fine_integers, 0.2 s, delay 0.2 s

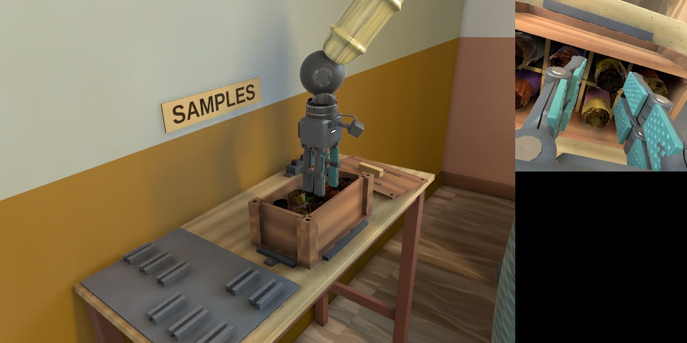R 578 -110 135, 1 1 -100, -3 100 1, 42. Camera 125 539 507, 65 -65 -40, -73 -68 -6
57834,-10962,13536,-540,31344,161,4216

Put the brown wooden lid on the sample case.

57520,-20004,14137,419,31427,141,4216
